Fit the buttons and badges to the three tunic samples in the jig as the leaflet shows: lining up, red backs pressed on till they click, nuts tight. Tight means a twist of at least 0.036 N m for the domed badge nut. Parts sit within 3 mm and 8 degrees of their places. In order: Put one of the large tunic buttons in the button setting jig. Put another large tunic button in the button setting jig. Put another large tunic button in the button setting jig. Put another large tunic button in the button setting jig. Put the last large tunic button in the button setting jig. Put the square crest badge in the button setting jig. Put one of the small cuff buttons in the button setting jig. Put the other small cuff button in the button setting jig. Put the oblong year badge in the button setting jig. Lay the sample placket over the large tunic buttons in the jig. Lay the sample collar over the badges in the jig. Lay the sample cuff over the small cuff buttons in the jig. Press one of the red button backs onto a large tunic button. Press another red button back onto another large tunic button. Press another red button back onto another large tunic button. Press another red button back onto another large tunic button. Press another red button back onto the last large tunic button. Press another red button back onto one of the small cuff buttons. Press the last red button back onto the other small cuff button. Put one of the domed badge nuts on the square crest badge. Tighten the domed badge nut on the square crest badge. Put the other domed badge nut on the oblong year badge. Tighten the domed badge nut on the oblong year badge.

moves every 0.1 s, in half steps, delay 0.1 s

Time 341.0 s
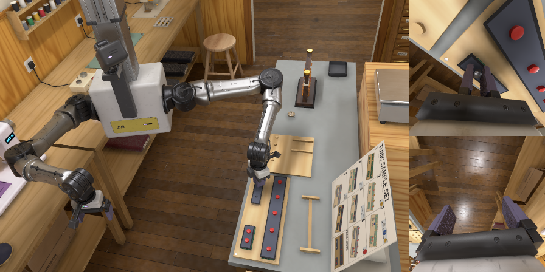C542 R373758436500600500400500499094e305723480 L520808503500600500530500404017e542733576

L500502500500616500500
L500502500500616500500
L500502502502616500500e502506500
L500502502502614500500
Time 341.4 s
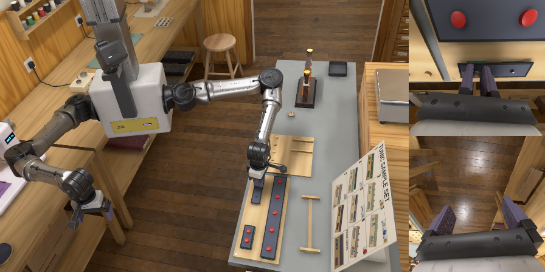C542 R373758436500600500400500499094e305723480 L520808502500600500446500416017e542732576

L500502502500614500500
L500502502500614500500
L500502502500616500500
L500502502500616500500
